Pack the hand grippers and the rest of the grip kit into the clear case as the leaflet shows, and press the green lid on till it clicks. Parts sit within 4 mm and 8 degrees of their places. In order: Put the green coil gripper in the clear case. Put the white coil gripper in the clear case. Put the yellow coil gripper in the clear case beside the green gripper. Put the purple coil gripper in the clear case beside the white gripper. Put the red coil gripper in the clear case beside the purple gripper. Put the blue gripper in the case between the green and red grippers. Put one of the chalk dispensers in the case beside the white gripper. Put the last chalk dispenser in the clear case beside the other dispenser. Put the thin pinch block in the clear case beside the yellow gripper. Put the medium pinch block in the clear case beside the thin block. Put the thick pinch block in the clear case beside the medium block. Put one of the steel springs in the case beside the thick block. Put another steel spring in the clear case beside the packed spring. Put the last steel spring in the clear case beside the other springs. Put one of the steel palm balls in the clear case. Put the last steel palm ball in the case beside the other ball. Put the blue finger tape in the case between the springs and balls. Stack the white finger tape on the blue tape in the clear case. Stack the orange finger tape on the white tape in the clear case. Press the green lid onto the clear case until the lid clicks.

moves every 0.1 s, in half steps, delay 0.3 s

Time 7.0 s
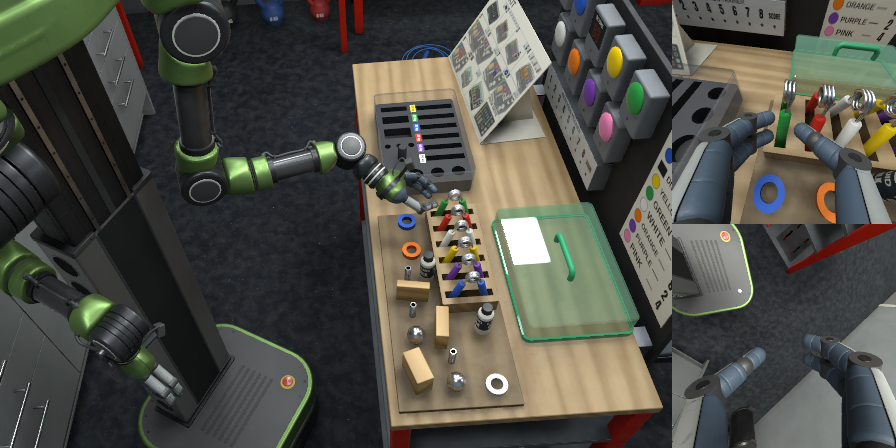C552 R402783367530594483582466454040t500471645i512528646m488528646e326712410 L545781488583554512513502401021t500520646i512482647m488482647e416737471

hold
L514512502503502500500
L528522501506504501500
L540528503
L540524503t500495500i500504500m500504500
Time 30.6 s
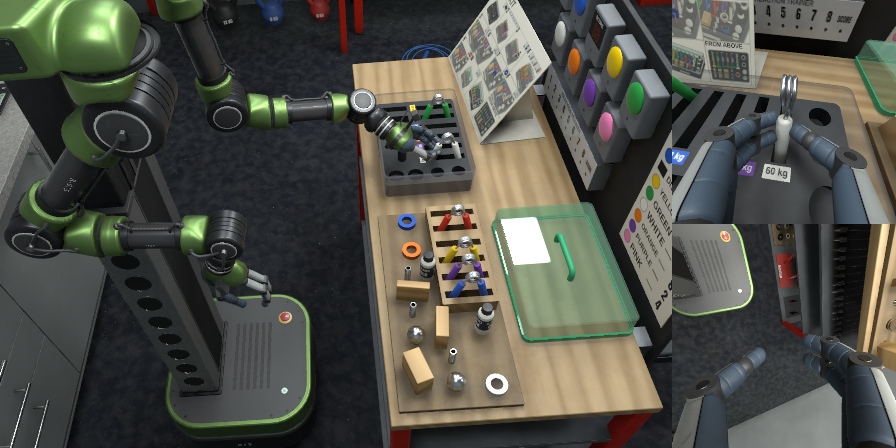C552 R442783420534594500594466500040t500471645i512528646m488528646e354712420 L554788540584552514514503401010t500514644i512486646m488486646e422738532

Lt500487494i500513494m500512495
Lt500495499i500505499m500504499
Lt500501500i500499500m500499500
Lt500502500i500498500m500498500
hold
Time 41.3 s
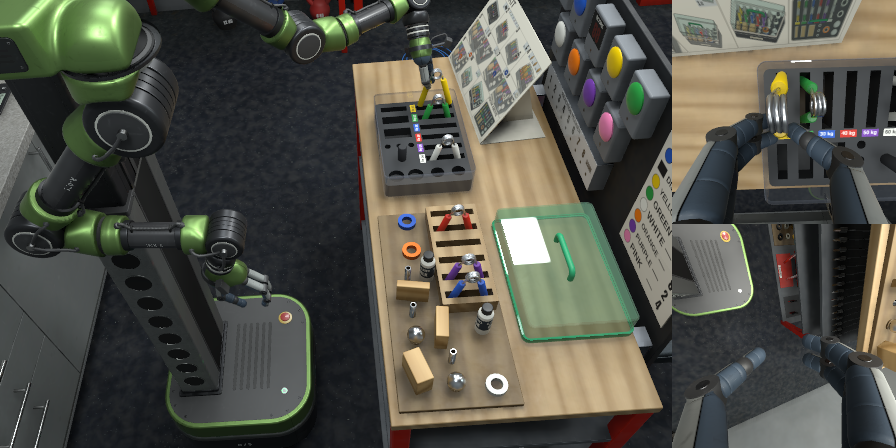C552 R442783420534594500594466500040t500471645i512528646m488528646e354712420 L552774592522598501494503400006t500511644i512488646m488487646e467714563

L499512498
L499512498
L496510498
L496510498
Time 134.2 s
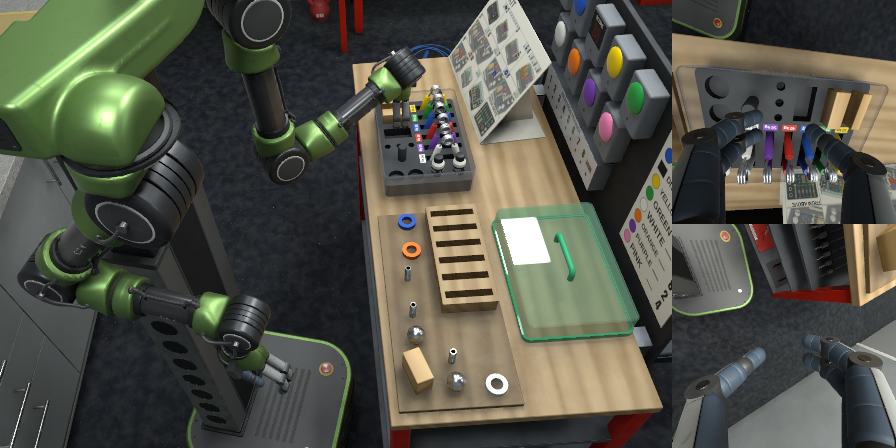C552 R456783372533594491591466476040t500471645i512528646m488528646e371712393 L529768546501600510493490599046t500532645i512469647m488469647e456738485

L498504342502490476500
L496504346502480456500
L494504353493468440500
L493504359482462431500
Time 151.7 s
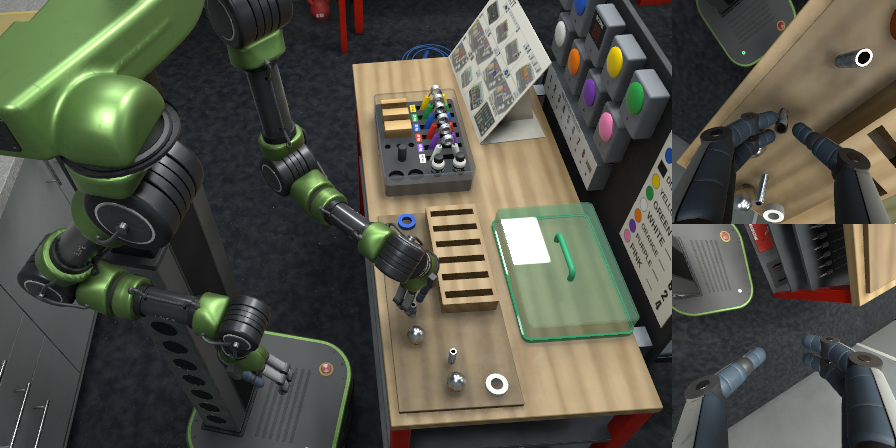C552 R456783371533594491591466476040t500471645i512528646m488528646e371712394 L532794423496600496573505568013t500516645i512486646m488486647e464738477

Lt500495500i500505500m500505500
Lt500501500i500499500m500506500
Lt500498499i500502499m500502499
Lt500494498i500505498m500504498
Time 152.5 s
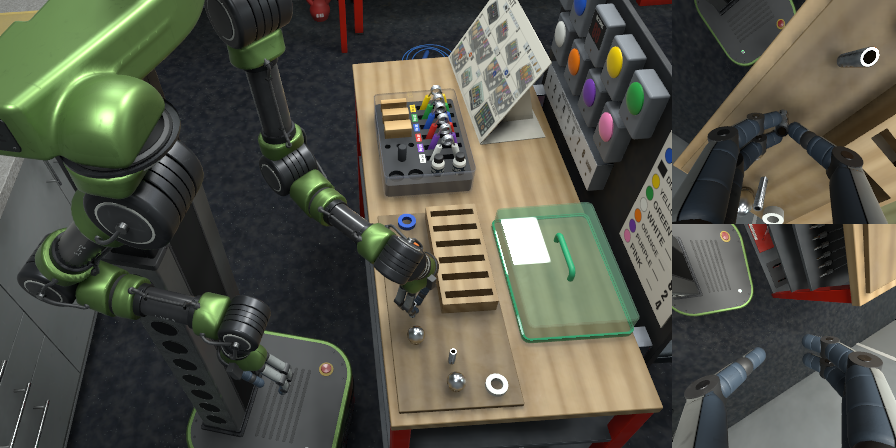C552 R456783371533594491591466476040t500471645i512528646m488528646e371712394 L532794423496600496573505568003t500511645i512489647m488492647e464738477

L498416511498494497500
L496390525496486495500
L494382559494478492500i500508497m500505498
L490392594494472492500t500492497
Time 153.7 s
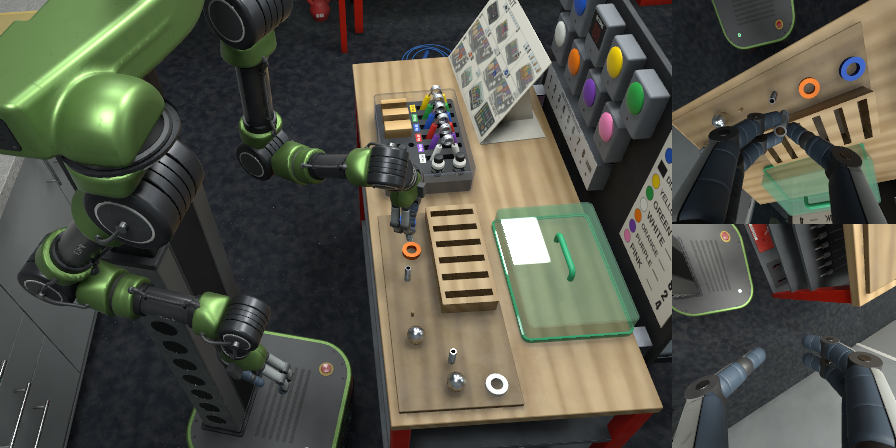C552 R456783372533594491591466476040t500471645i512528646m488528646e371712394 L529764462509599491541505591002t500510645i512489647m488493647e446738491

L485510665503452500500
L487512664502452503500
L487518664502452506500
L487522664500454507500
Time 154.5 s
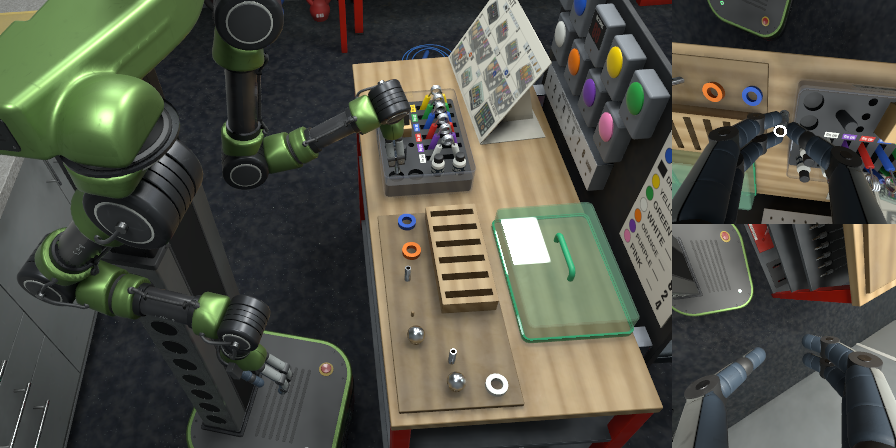C552 R456783372533594491591466476040t500471645i512528646m488528646e371712394 L524767517510599495489506599002t500510645i512489647m488493647e442737481

L489554640494470509500
L491558616494476509500
L494556579496484505500
L496548548
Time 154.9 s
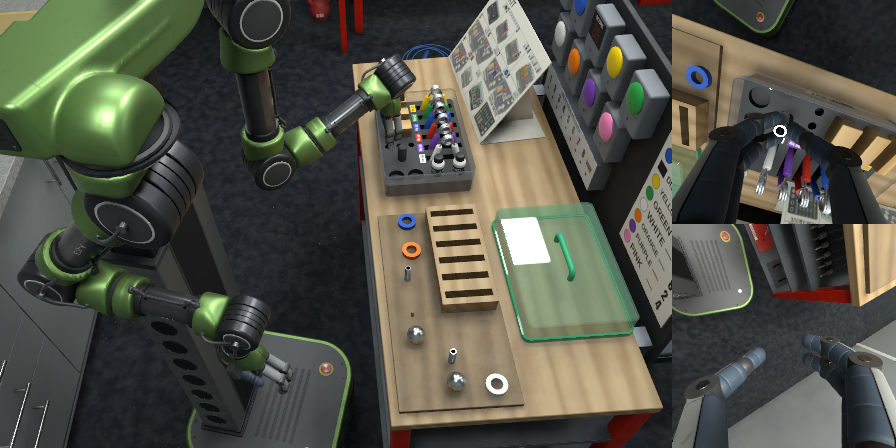C552 R456783372533594491591466476040t500471645i512528646m488528646e371712394 L523774543506600493468509594002t500510645i512489647m488493647e455738484

L497532522501496502500
hold
L498504501
hold
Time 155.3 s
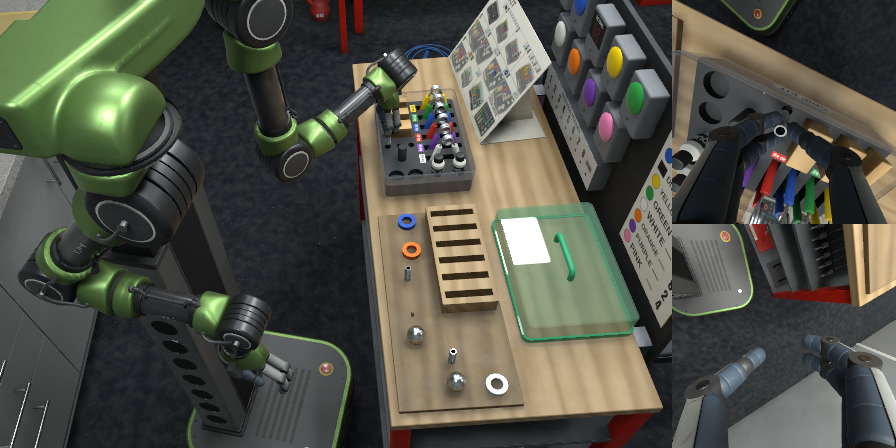C552 R456783372533594491591466476040t500471645i512528646m488528646e371712394 L522783554504599491461510591002t500510645i512489647m488493646e460738488

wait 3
L500500497500500503500
L502502496501500504500
L502504496
L502508496
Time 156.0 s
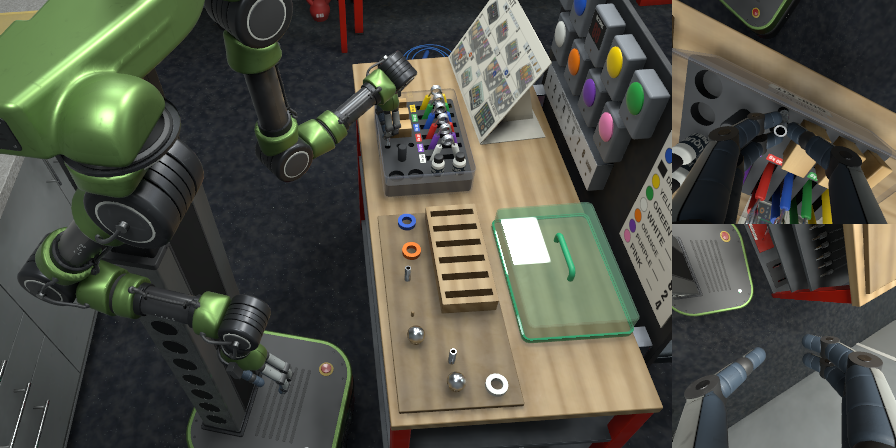C552 R456783372533594491591466476040t500471645i512528646m488528646e371712394 L522784554504600492460509591002t500510645i512489647m488493646e460738488

L500510497
L499512498
L497512500
L499512498
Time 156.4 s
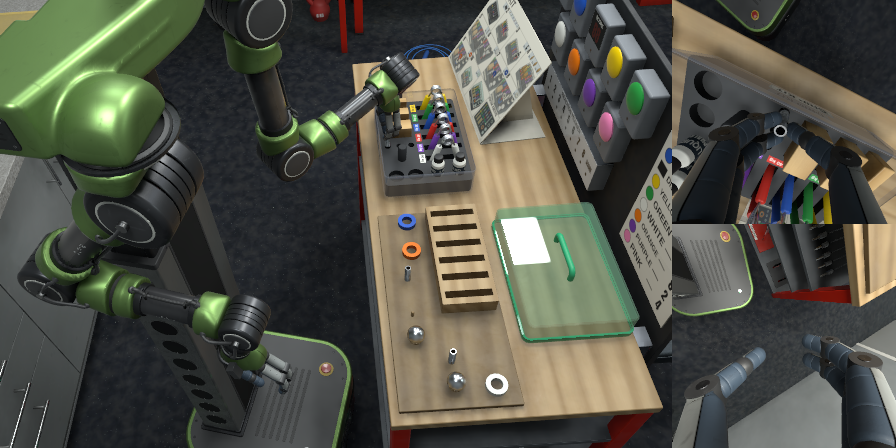C552 R456783372533594491591466476040t500471645i512528646m488528646e371712394 L522785553502600492460508591002t500510645i512489647m488493646e461738489

L499512498
L500512500
L500512500
L500510500
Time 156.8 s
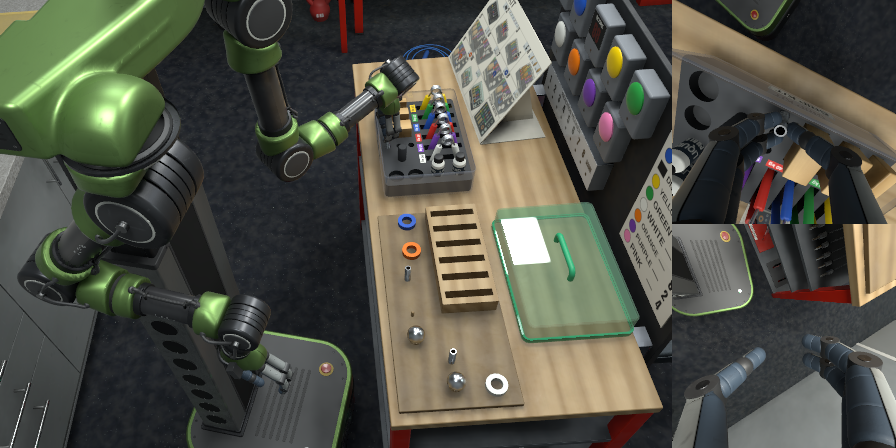C552 R456783372533594491591466476040t500471645i512528646m488528646e371712394 L522787553502600492460508591002t500510645i512489647m488493646e461738488

L499506498
Lt500492497i500511495
L499500498
hold
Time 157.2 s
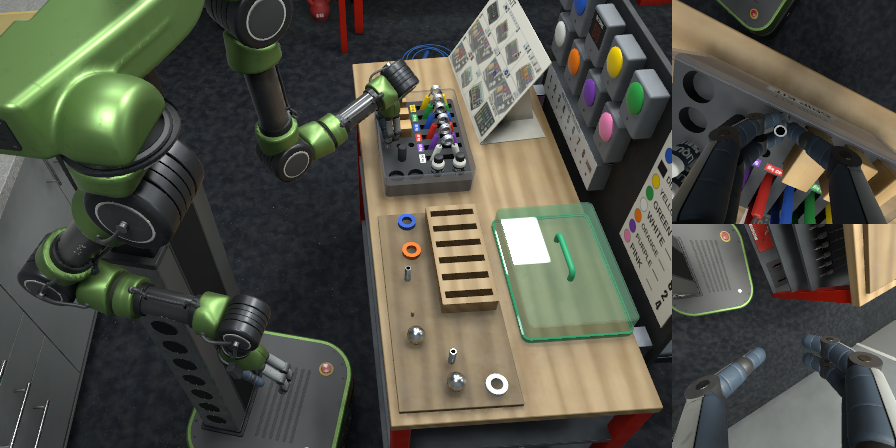C552 R456783372533594491591466476040t500471645i512528646m488528646e371712394 L522789554502600492460508591002t500510645i512489647m488493646e461738488

hold
hold
hold
hold
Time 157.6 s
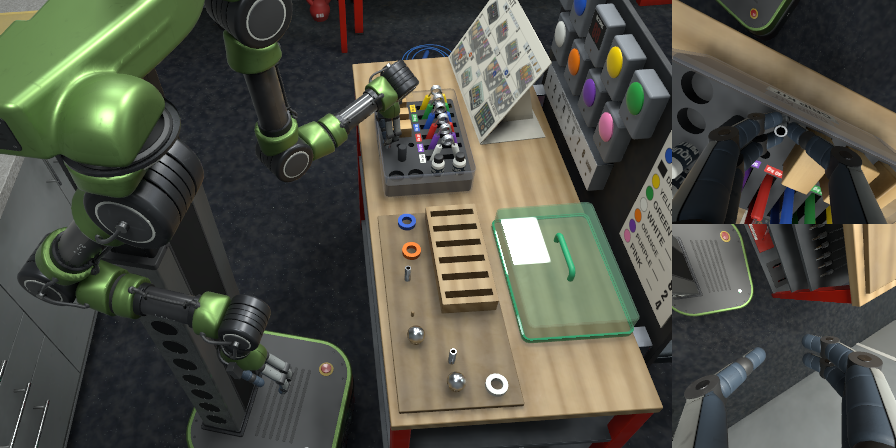C552 R456783372533594491591466476040t500471645i512528646m488528646e371712394 L522789553502600492460508591002t500511645i512490646m488493646e460738488

hold
Lt500496499i500505498m500503499
Lt500499500i500501500m500501500
Lt500501500i500498500m500498500
Lt500503500i500497500m500497500
Lt500503499i500497499m500496499
Lm500497500
Li500499500m500497500
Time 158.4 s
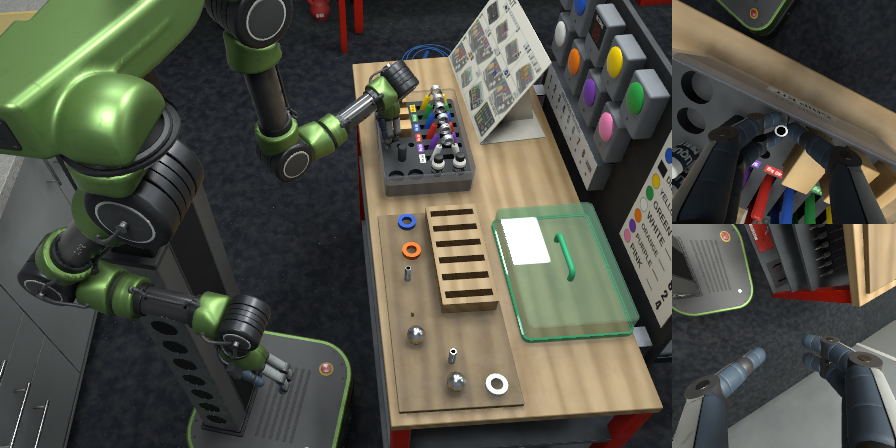C552 R456783372533594491591466476040t500471645i512528646m488528646e371712394 L522789553502600492460508591005t500512646i512488647m488492647e461738488

Lm500497500
L499486498
L499466498m500498500
L500446500
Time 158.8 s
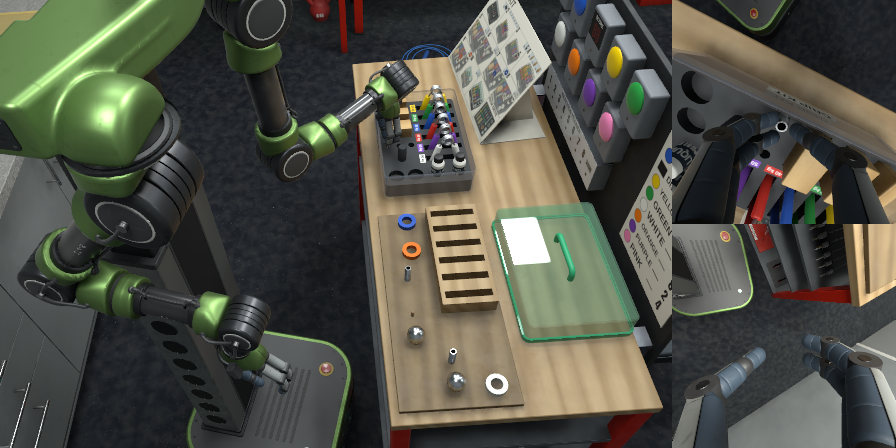C552 R456783372533594491591466476040t500471645i512528646m488528646e371712394 L522789553502600492460508591011t500515645i512486646m488488646e461738488

L503436500t500500501
L512440493504496495500t500503501i500498500m500497500
L527456483512490486500
L547472463520480473500i500498500
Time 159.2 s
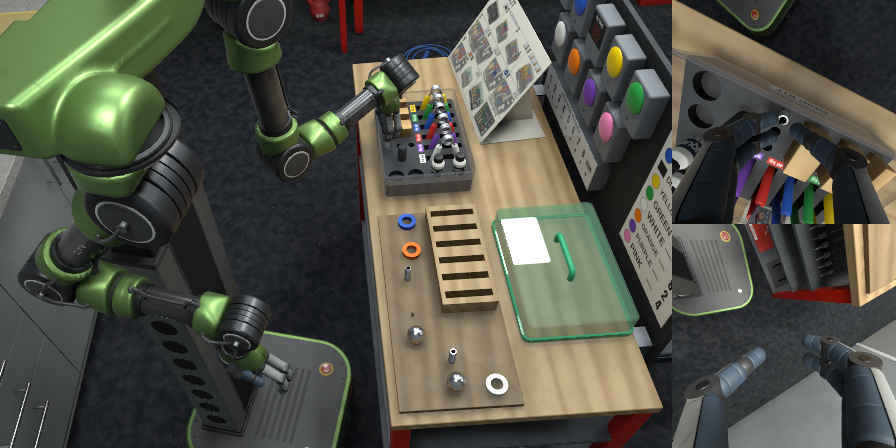C552 R456783372533594491591466476040t500471645i512528646m488528646e371712394 L522782554502600492460508591012t500515645i512486647m488486646e461738489

L564484438526464458500
L573490417524452448500i500499500
L570494403514442442500
L563498396501440437500
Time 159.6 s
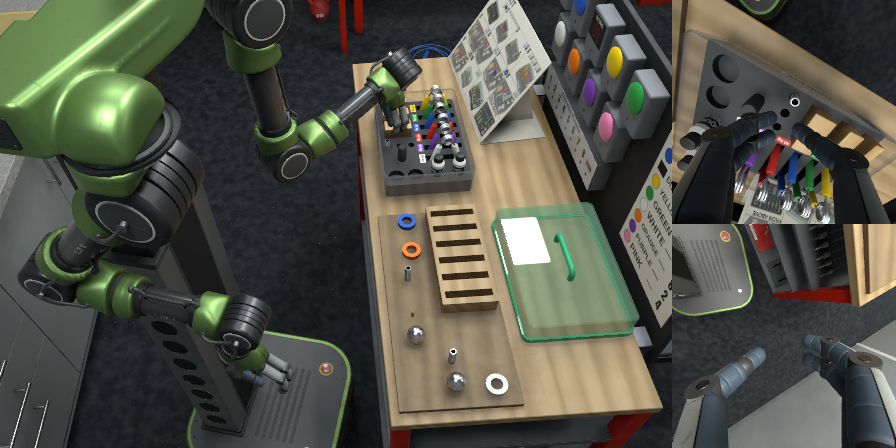C552 R456783372533594491591466476040t500471645i512528646m488528646e371712394 L529776549515599502452505588017t500518646i512484647m488483646e458738486

L553500394488440437500
L542504392475440439500
L535504392463442443500
L528504390452444448500
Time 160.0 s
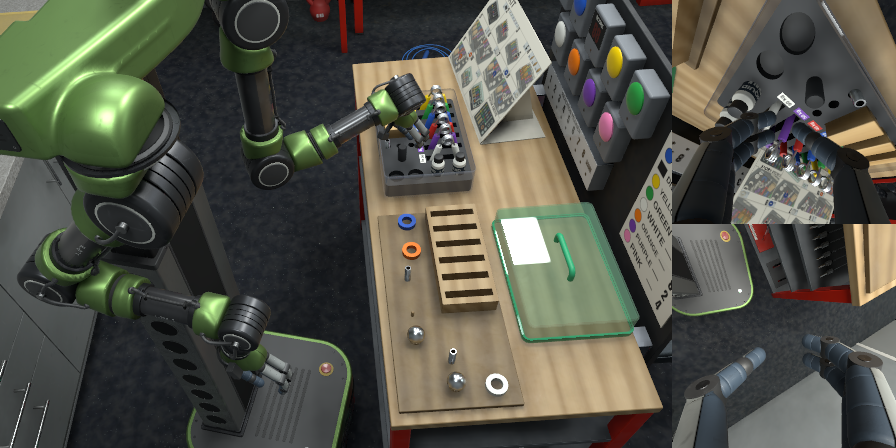C552 R456783372533594491591466476040t500471645i512528646m488528646e371712393 L541775532544588518430522568017t500518646i512483647m488483646e449738483

L521504390442446456500
L515504389435448466500
L510504388431450474500
L504504388427450485500
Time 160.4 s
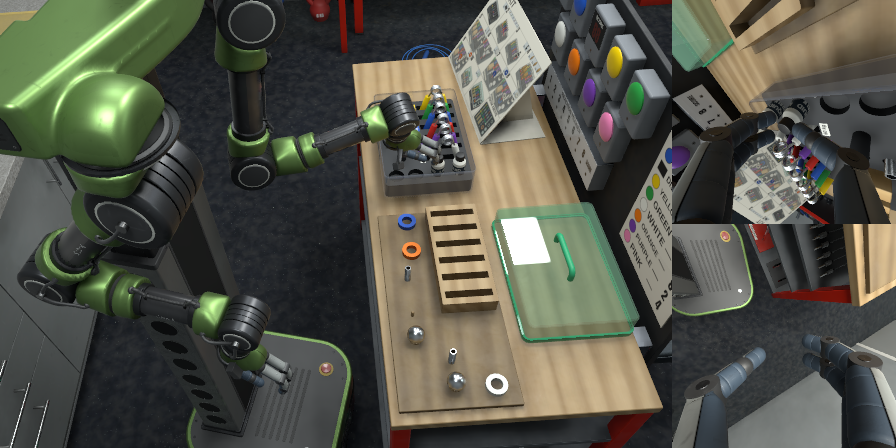C552 R456783372533594491591466476040t500471645i512528646m488528646e371712393 L547776514564575517425557533017t500518646i512483647m488483646e441737482

L500504388424450494500
L495504389425450506500
L491504390427448516500
L485504389432448525500
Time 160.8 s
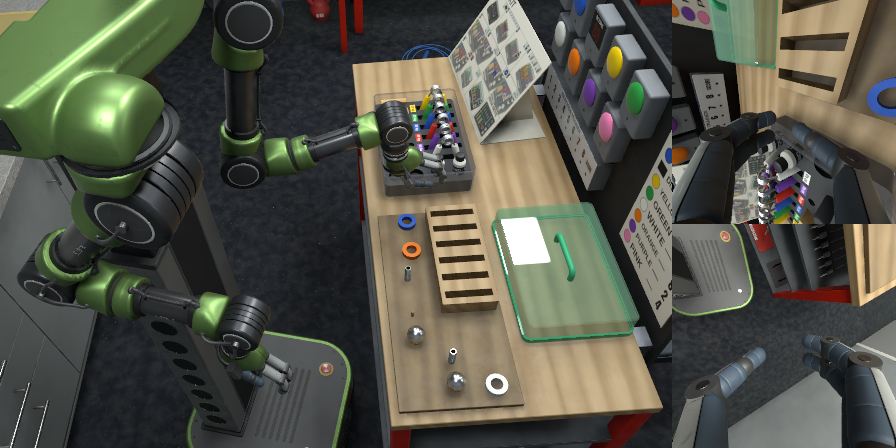C552 R456783372533594491591466476040t500471645i512528646m488528646e371712394 L548776495569572508430569485017t500518646i512483647m488483646e438736483

L479506391438446534500
L474506390446444542500
L467508388455442550500
L460510388467442557500
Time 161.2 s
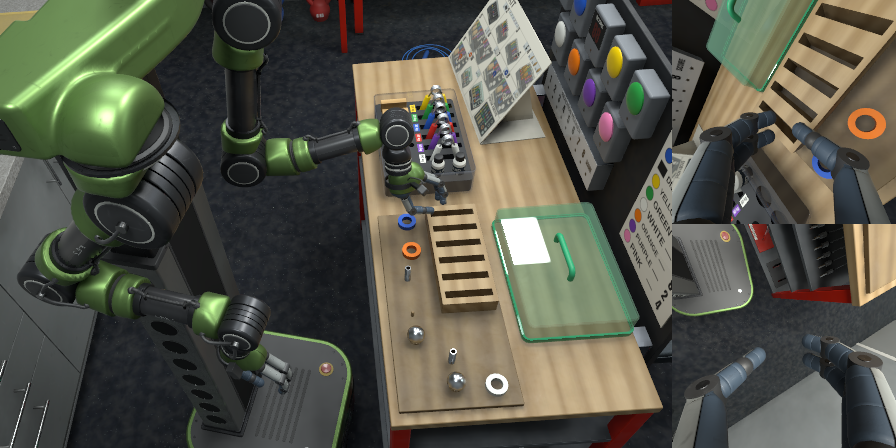C552 R456783372533594491591466476040t500471645i512528646m488528646e371712394 L546777477559581499435546440017t500518646i512483647m488483646e439737485

L451516390478442561500
L448520399491446562500
L450526415502454556500
L459528438509466546500
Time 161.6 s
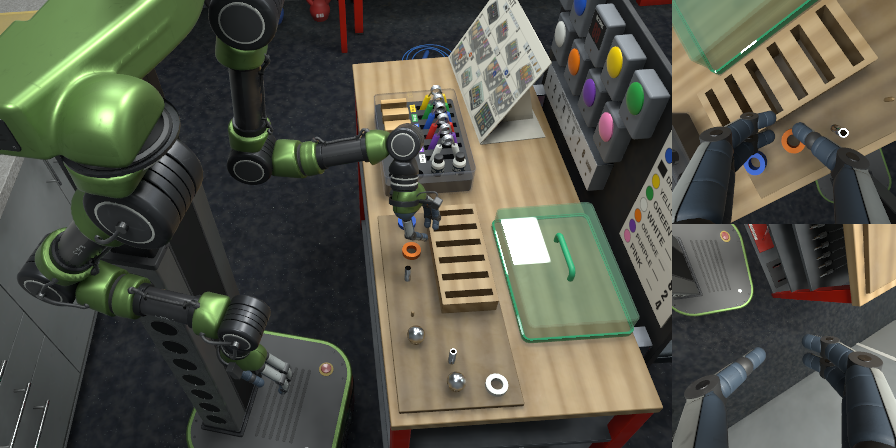C552 R456783372533594491591466476040t500471645i512528646m488528646e371712394 L539780458533594497452514414017t500518646i512483647m488483646e445738487

L470530460508480531500
L482526479505490516500
hold
hold
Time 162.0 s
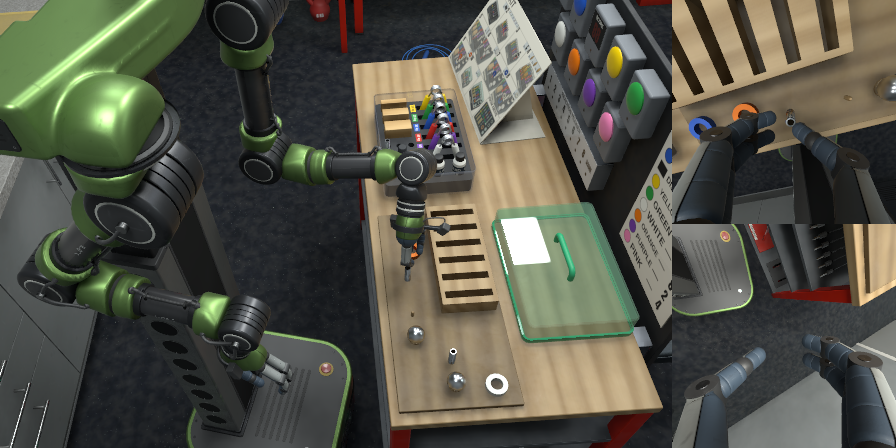C552 R456783372533594491591466476040t500471645i512528646m488528646e371712394 L531784447505600504470506405017t500518646i512483647m488483646e452738487

L497502500500500500500
hold
L500500500
hold
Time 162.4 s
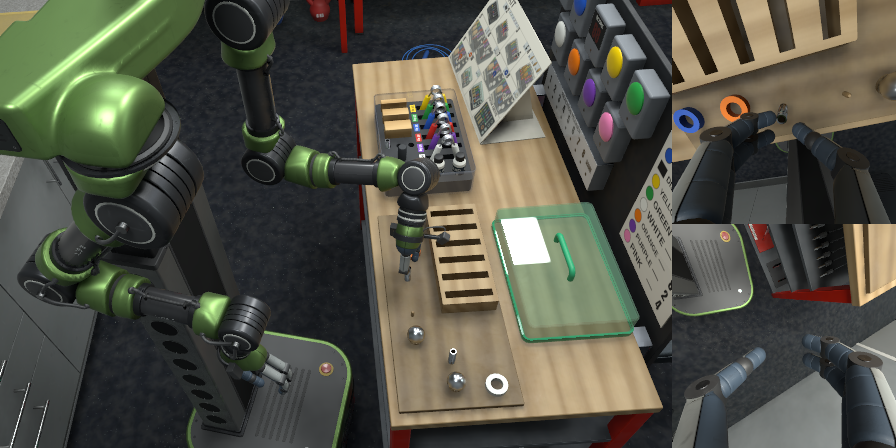C552 R456783372533594491591466476040t500471645i512528646m488528646e371712394 L529786446502600505471506404017t500518646i512483647m488483646e452738487

hold
hold
L501500502
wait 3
L498516501
L498530501500500503500
L498542501
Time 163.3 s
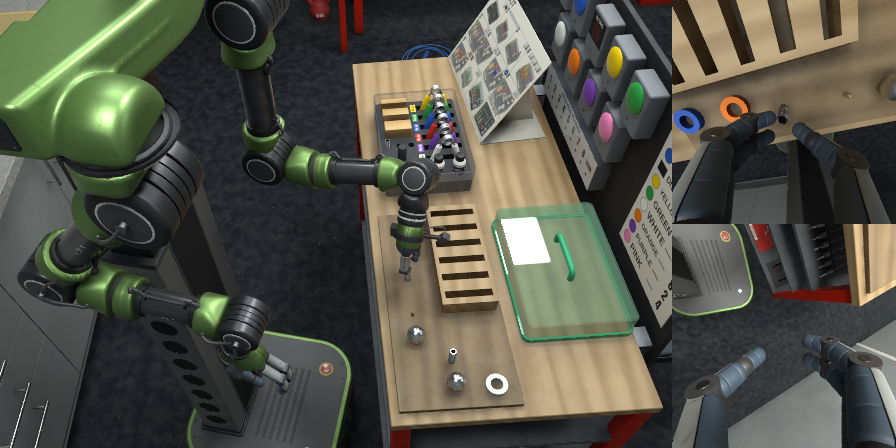C552 R456783372533594491591466476040t500471645i512528646m488528646e371712394 L530787446502600505471506404017t500518646i512483647m488483646e452738487

L500540500t500495500i500504500m500504500
L500526500t500494500i500505500
Lt500494500i500505500m500505500
L498504501t500494500i500505500m500505500
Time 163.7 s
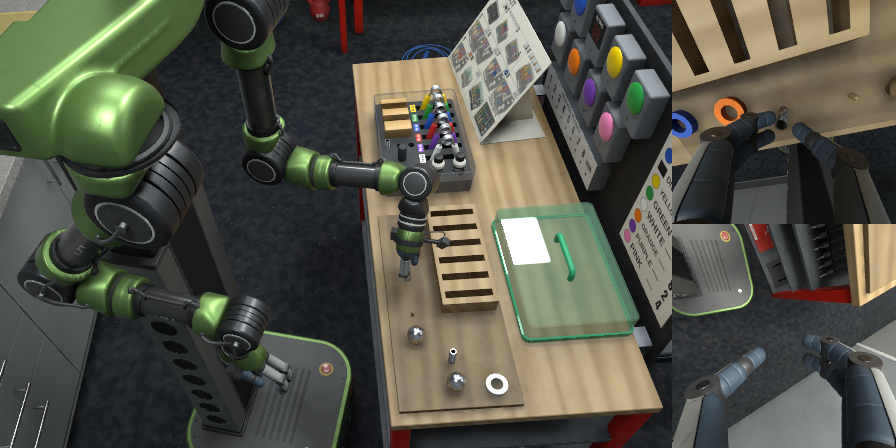C552 R456783372533594491591466476040t500471645i512528646m488528646e371712394 L530792446501600505471505404016t500517646i512483647m488484646e452738487

Lt500494500i500505500m500505500
Lt500499500i500503500m500499500
L500500500t500496498i500503499m500503499
Lt500492496i500505497m500506497
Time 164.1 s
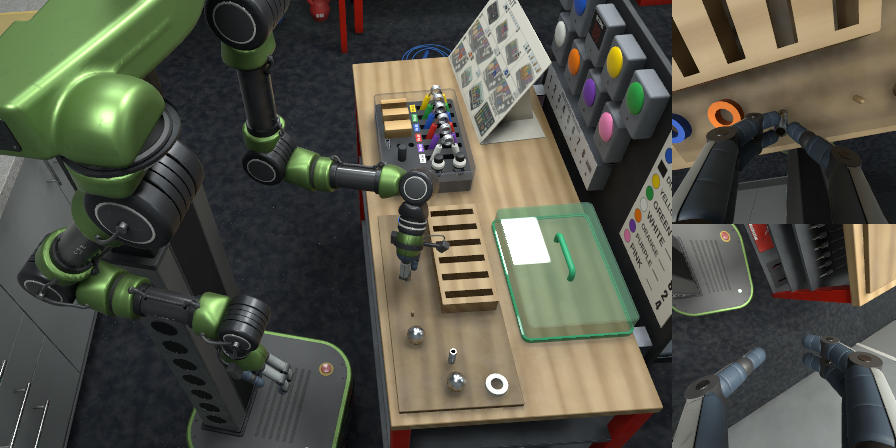C552 R456783372533594491591466476040t500471645i512528646m488528646e371712394 L530794446501600505471505404006t500511646i512488647m488488647e452738487

L500496500t500491495i500506497m500508497
L500478500t500493497i500504498m500506498
L500454503500498500500i500505498m500507497
L500422513500488500500
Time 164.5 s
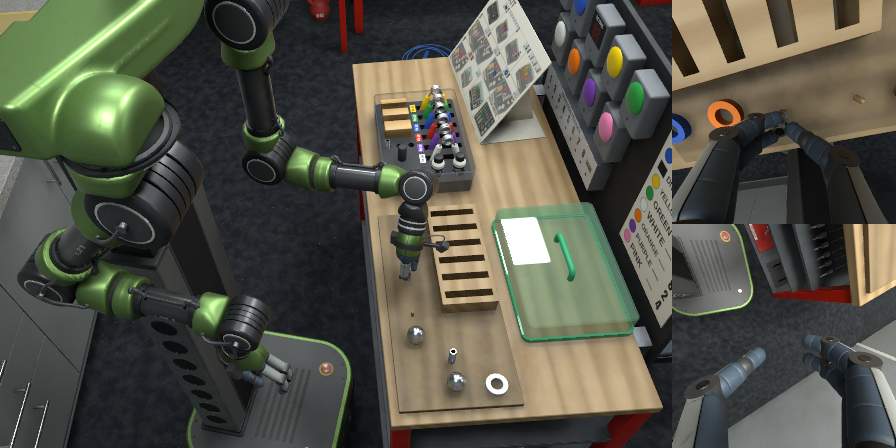C552 R456783372533594491591466476040t500471645i512528646m488528646e371712394 L530794446501600505471505404003t500509645i512490646m488488647e452738487

L500398530500476500500t500493497m500508497
L501390562500458500500
L501398596498444501500t500492497i500506498m500508497
L503418625498434501500t500491497m500509497
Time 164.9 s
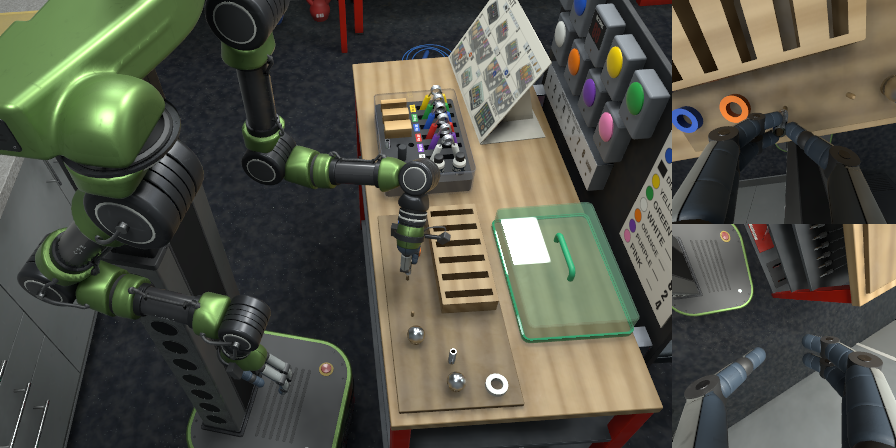C552 R456783372533594491591466476040t500471645i512528646m488528646e371712394 L530783448501600505476505403003t500509645i512490646m488488646e452738487

L502436640498426501500i500507498
L502454650501422502500t500491496
L502464655501418502500
L501474656502414503500
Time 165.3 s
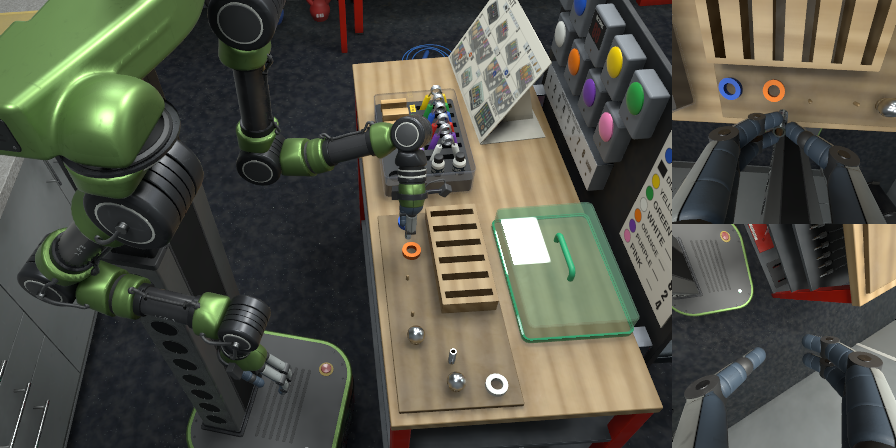C552 R456783372533594491591466476040t500471645i512528646m488528646e371712394 L530768466499600503511503401003t500509645i512490646m488488647e447738486

L501480656502414503500
L502486655504414505500
L504488656505414504500
L503492659505414504500
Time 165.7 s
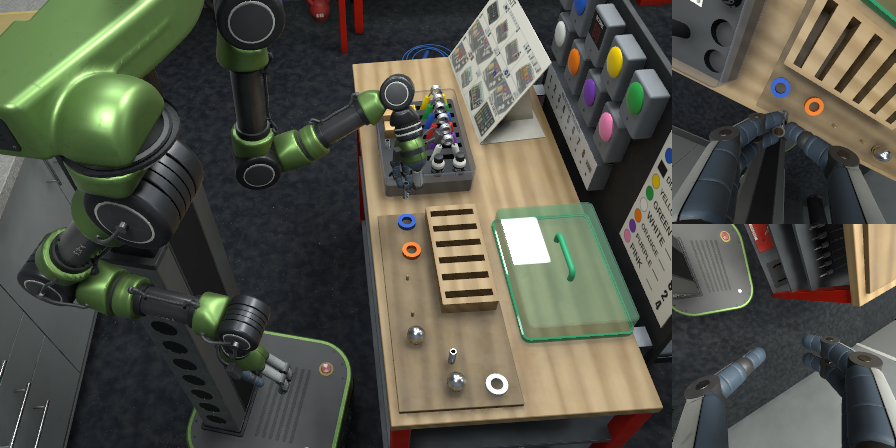C552 R456783372533594491591466476040t500471645i512528646m488528646e371712394 L530763492496600501556503417002t500509645i512490647m488488647e446738482

L502494660505416504500
L503498662505420504500
L502502660506424505500
L502510655506432505500
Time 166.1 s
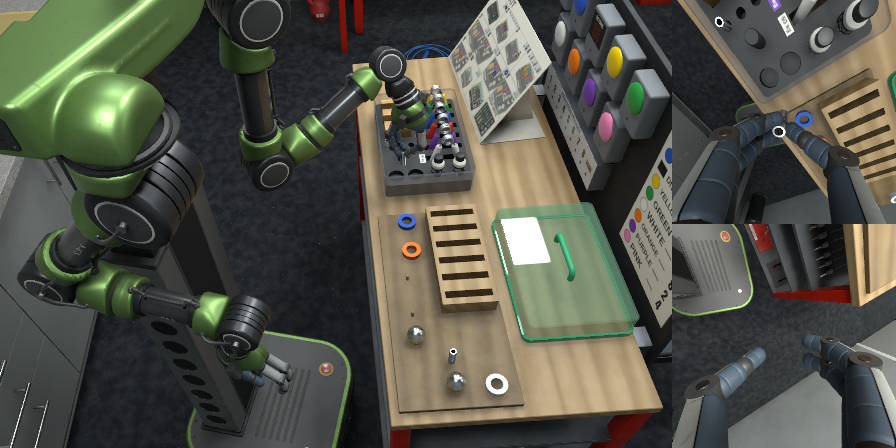C552 R456783372533594491591466476040t500471645i512528646m488528646e371712394 L531761518493600499589506454002t500509645i512490647m488488647e453738483

L503520642506442505500
L502542610507458502500
L501564576506472501500
L500586540
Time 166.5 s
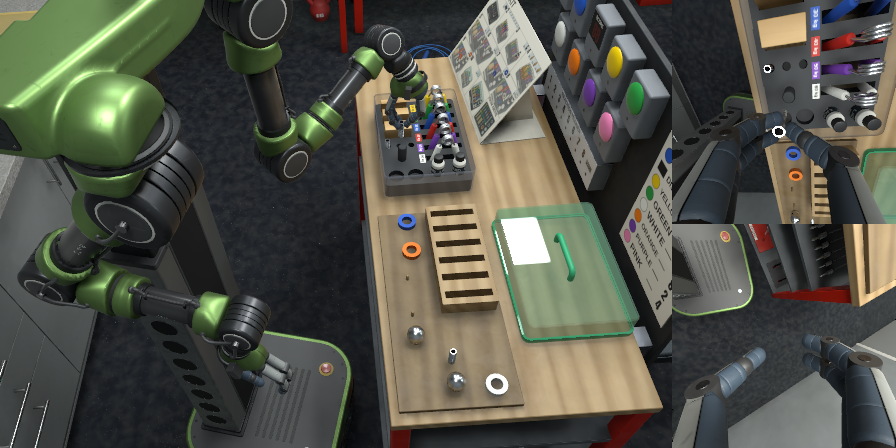C552 R456783372533594491591466476040t500471645i512528646m488528646e371712394 L531762543491600498599509493002t500509645i512490647m488488647e462738490

L499596516503494500500
L498586504
L499564498
L500536500
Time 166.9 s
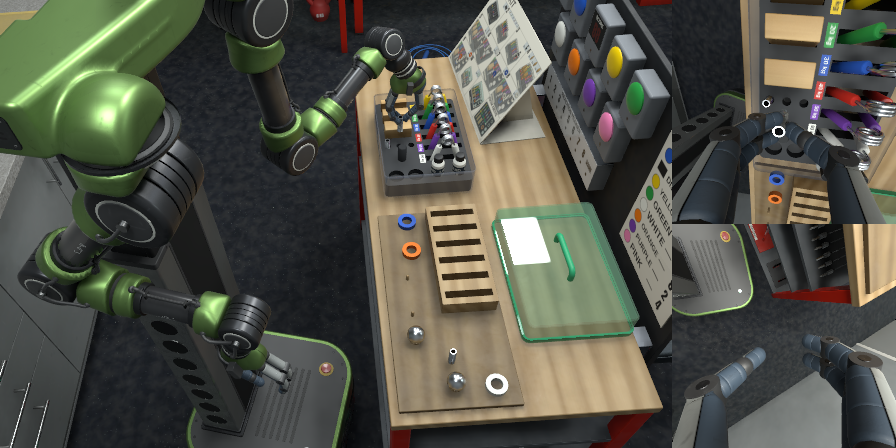C552 R456783372533594491591466476040t500471645i512528646m488528646e371712394 L532775553491600498599510506002t500509645i512490647m488488647e463738492

hold
L499506498t500492497i500507497m500510496
hold
L499500498
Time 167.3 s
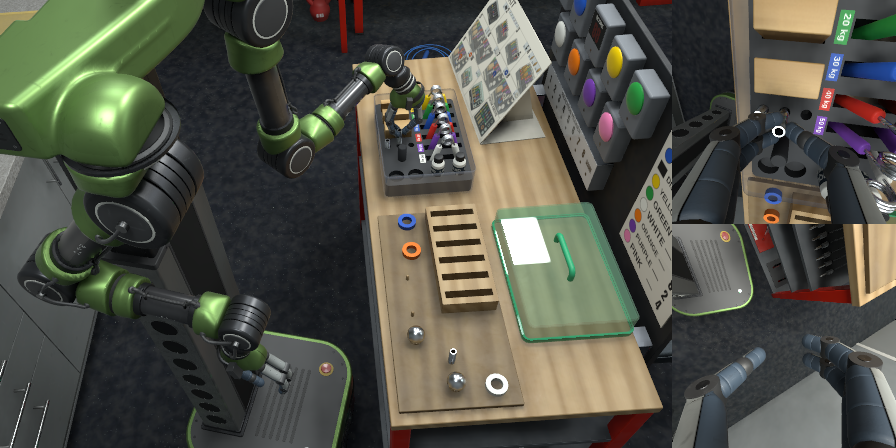C552 R456783372533594491591466476040t500471645i512528646m488528646e371712394 L532783554490600499599510506002t500509645i512490647m488488647e461738490

hold
hold
hold
L499498498
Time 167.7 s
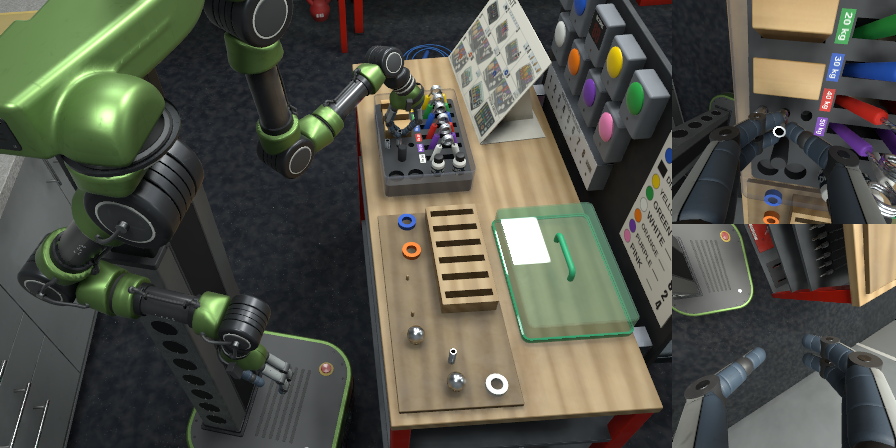C552 R456783372533594491591466476040t500471645i512528646m488528646e371712394 L531783553491600499599510506002t500509645i512491646m488489647e461738490

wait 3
L499500496499500496500
L499502496
L498508497
L499510498
L499512498
L499512498
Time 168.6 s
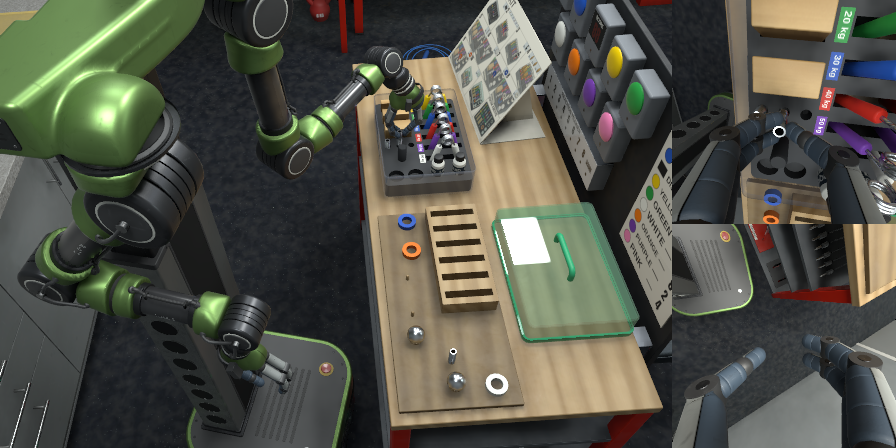C552 R456783372533594491591466476040t500471645i512528646m488528646e371712394 L531784553492600499600508506002t500509645i512491646m488489647e461738490

L499514498
L500514500
L500514500
L499512498
